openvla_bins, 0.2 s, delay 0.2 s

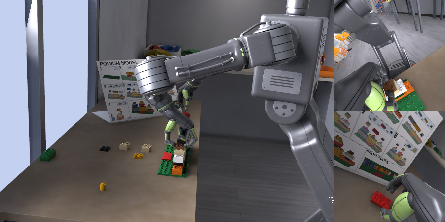R 82 -22 1923, -6 96 26, -38 -26 89, 45, tips 15 16 124, 24 76 125, 6 77 125, -10 41 66, -21 39 60. L 43 125 1297, -9 98 16, -99 -11 12, 16, tips 17 -26 106, 17 -68 107, 6 -45 62, -10 -43 56, -22 -42 51. Base. Camera 1293, 6 -96 -27

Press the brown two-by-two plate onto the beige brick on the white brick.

128 128 128 128 128 128 119 128 128 128 128 128 128 128 128 128 128 128 128 128 128 128 128 127 127 128 128 128 51 127 133 129 127 123 129 128 128 128 128 128 128 128 128 128 128 128 128
